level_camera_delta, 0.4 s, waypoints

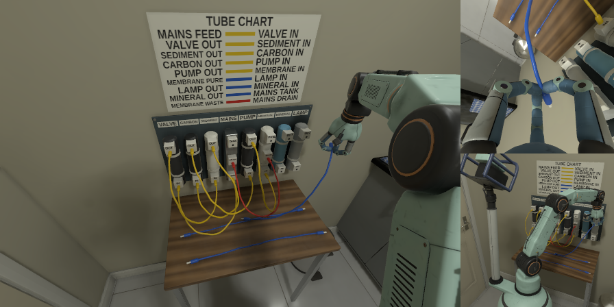R 387 376 528, 6 98 18, -32 -15 93, 1, tips 0 1 131, 10 11 131, -8 4 131. Base. Head -8 36. Camera 1547, 0 59 81, 100 0 0

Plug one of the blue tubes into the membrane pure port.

R488411500500468500531t500524472i469477458m530484461 B500500500 E500500
